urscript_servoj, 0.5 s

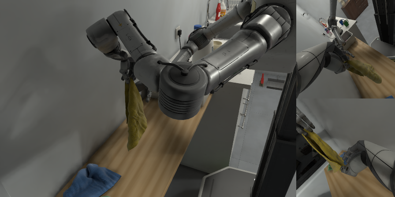R joints 50 23 -82 80 -15 7 144, 535 208 236, -44 82 -37, 88 48 -1, 21, tips 16 34 133, 25 71 135, 6 70 135, -11 73 131. L joints 41 75 -25 114 115 -82 -60, 535 326 403, 11 1 -99, 22 97 3, 0, tips 18 -48 133, 28 -58 135, 5 -57 136, -11 -51 131. Torso joints 926. Camera 139 1014 818, 35 -77 -54, -92 -38 -6
servoj([0.8751, 0.3931, -1.4320, 1.4039, -0.2537, 0.1236, 2.5187]) # right
rq_move(204) # right
set_thumb([0.016, 0.034, 0.133]) # right
set_index([0.025, 0.071, 0.135]) # right
set_middle([0.006, 0.070, 0.135]) # right
set_ring([-0.011, 0.073, 0.131]) # right
servoj([0.7150, 1.3060, -0.4443, 1.9871, 2.0110, -1.4368, -1.0450]) # left
rq_move(255) # left
set_thumb([0.018, -0.048, 0.133]) # left
set_index([0.028, -0.058, 0.135]) # left
set_middle([0.005, -0.057, 0.136]) # left
set_ring([-0.011, -0.051, 0.131]) # left
set_torso([0.926])

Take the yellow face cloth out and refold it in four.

servoj([0.9017, 0.3068, -1.4531, 1.3289, -0.2312, 0.1539, 2.4964]) # right
rq_move(192) # right
set_thumb([0.015, 0.030, 0.134]) # right
set_index([0.025, 0.072, 0.136]) # right
set_middle([0.006, 0.072, 0.135]) # right
set_ring([-0.011, 0.072, 0.131]) # right
set_thumb([0.021, -0.075, 0.118]) # left
set_index([0.021, -0.041, 0.127]) # left
set_middle([0.006, -0.046, 0.130]) # left
set_ring([-0.011, -0.052, 0.131]) # left
